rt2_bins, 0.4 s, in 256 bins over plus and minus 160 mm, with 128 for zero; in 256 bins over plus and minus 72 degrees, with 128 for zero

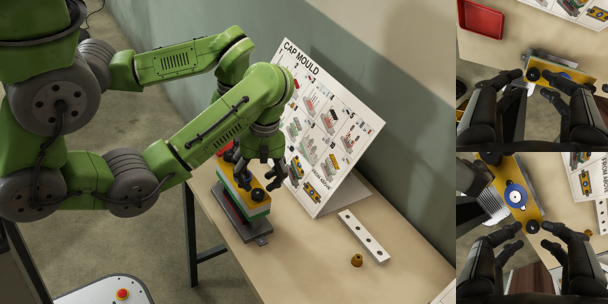R 445 -195 180, 0 0 -100, 88 -47 0, 30, tips 18 -23 146, 18 23 146, -18 23 146, -18 -23 146. L 449 -55 180, 0 0 -100, 23 -97 0, 30, tips 18 23 146, 18 -23 147, -18 -23 147, -18 23 147. Base. Camera 35 -767 920, 37 63 -68, 87 -48 2

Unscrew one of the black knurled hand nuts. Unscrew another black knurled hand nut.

0 128 127 114 128 128 105 205 128 130 128 128 124 127 128 124 127 128 132 127 127 127 114 128 128 118 200 128 127 128 128 130 128 128 130 128 128 126 128 128 128 128
